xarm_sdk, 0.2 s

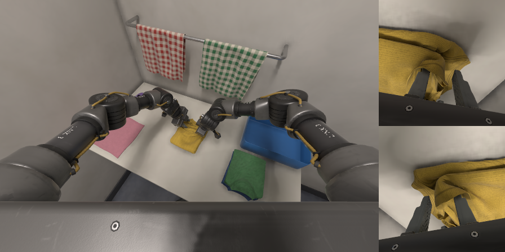R 580 -68 47, 38 13 -92, -82 51 -27, 37. L 622 17 47, 15 -38 -91, 89 -35 29, 37. Base. Head 0 56. Camera 122 0 759, 56 0 -83, 0 -100 0
right.set_servo_cartesian([580.3, -68.2, 47.2, -163.8, 17.4, -116.8])
right.set_gripper_position(287)
left.set_servo_cartesian([622.4, 17.4, 46.8, 162.2, 16.5, 63.1])
left.set_gripper_position(287)
base.move(0.0, 0.0, 0.0)
head.move(0.0, 56.0)

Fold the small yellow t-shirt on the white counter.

right.set_servo_cartesian([586.1, -70.9, 46.9, -161.4, 17.4, -117.1])
left.set_servo_cartesian([629.2, 14.6, 46.5, 160.4, 16.7, 63.5])
